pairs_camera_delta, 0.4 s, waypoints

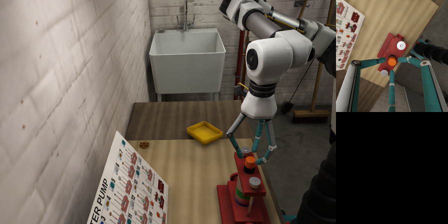R 234 120 750, 5 83 55, 100 -3 -6, 41, tips 0 -27 200, 23 13 200, -23 13 200. Camera 788, -5 -83 -56

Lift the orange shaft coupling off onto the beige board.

position x=+1 y=+18 z=+12 rotation rx=-0.2 ry=-0.5 rz=-0.2 grip=+1 thumb thumb_x=+0 thumb_y=+0 thumb_z=+0 index index_x=+0 index_y=+0 index_z=+0 middle middle_x=+0 middle_y=+0 middle_z=+0
